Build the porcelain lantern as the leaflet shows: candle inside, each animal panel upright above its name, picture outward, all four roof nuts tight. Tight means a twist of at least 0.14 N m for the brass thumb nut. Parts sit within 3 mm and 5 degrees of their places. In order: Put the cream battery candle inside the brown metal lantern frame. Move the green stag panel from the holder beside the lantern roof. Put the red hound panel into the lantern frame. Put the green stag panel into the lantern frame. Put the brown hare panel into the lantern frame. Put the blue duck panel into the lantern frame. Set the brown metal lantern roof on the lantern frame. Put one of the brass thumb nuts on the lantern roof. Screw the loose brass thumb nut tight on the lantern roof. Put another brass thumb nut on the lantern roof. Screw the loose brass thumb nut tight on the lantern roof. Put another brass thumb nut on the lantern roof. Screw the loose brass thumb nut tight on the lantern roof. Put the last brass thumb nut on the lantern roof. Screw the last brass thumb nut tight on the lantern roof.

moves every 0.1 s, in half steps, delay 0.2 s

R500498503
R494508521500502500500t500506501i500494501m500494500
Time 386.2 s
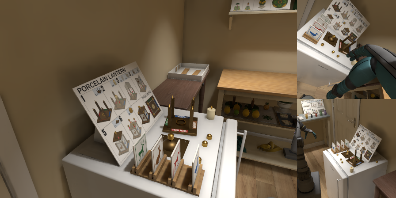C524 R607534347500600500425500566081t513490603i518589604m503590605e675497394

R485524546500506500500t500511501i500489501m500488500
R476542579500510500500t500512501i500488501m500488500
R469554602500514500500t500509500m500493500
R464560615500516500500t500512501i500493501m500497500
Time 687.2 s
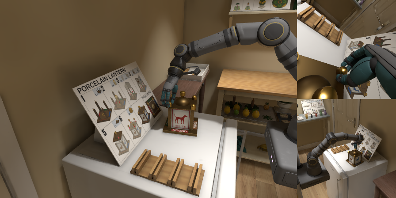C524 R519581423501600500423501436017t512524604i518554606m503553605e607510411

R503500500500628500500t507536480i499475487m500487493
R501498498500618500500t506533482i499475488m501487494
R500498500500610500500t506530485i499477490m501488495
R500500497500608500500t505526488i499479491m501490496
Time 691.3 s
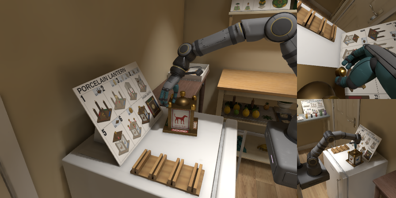C524 R519580423500600502435501424029t512518604i518560606m504560605e601516414

R503504502497454498500
hold
hold
R502500501
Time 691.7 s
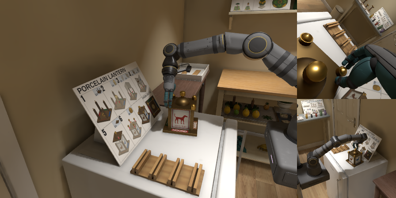C524 R519581423500600500475500403029t512518604i518560606m504560605e594526418

hold
Rt501502500i500497500m500499501
R499498502500502500500t501505500i500494500m500496501
R499498502499504502500i500494500
R499498502500508503500t500504500i500494500m500494500
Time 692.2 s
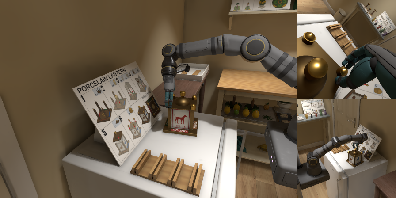C524 R520581423500600500477500403028t512519604i518559606m504560605e593527418

R502500501502510501500t500504500i500499499m500495499
R502500501500522500500i500499499
R502500501500536500500t500504499i500494498
R500498500500566500500t502519493i499483495m500493497e542436477
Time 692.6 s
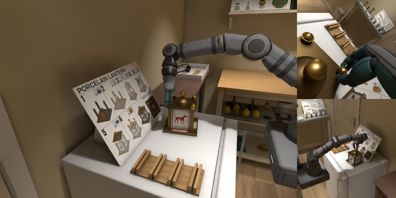C524 R519581423500600500473500404017t513524604i518555606m504553605e595525418

R500498500500592500500t504528487i499477491m500490496
R500498500500612500500
R502498501500620500500t505529487i500478491m500492497
R502498501500622500500t504531485i503477490
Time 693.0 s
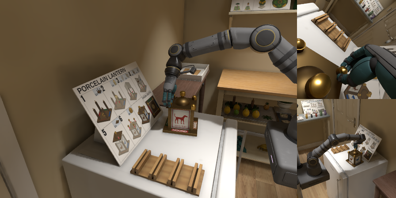C524 R519582423500600500445500416013t512526604i516552605m504551604e600517415

R502498501500622500500i501476489
R501498498500620500500t504527488i498479491m501493497
R500500500502616501500t505520492i499484494m501495498
R500500500502612501500t505514496i501487496m500497499
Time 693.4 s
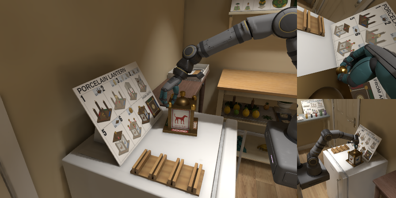C524 R519582423501600500404501472012t511527604i518552605m503550604e610505404

R500500500500608500500t503511497i503489497m500499500
R500500497500608500500t502508498i500491497
R498500499501614498500t502506499i499492498m501500500
R498498499504620498500t503507498m500499499
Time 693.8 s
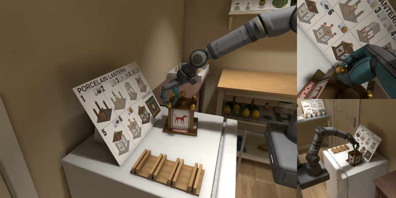C524 R519582424500600499410501544013t512526604i519553606m503551605e610502386

R497498500504624498500t504511497i498489497m500498499e431558409
R497498500504624498500t504513496i499488496m500497499
R497498500504624498500t504515495i499487495m500497499
R498498499504616498500
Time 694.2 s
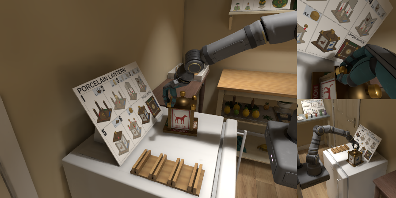C524 R519582424500600498451502587014t512525604i518553606m503551605e603507375

R498500499502600497500i499489496
R498500499501574498500t505516495i499489496
R498500499501542498500
hold
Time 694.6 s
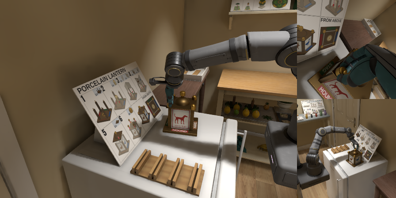C524 R519581424500600500523501597013t511525604i518552606m503550605e587523370

Rt506517494i499488495
hold
Ri499487495
Rt503509498i500492498m500499500
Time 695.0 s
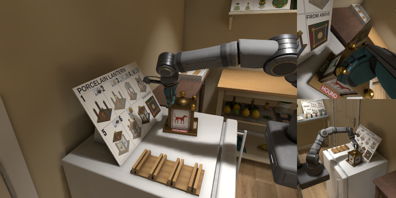C524 R519582423500600500535500594013t511525604i518552605m503551605e586525371

R499498502498494499500t500501500i500499500m500499500
R499498502498484499500t500499500i500501500m500501500
R500496500501470498500t500499500i500501500m500502500
R498494499501448498500t500498500i500502500m500503500
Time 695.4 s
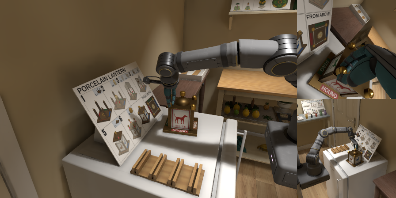C524 R519581423500600500535500594015t511525604i518553606m503551605e586524371

R500492500501416498500t500498500i500502500m500503500
R500492500500390500500t501495500i500506499m500506500
R502494501500374500500t501497500
R503498500499370502500t501498500i500503500m500504500
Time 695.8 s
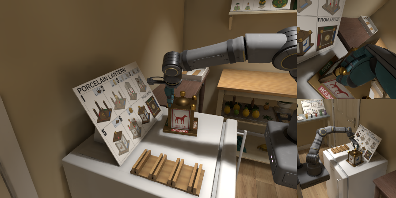C524 R519581424501600500501500600020t511522604i518556606m503554605e595515369

R503500500500368500500
R502500501499372502500
R500496503499378502500
R499494504499384502500
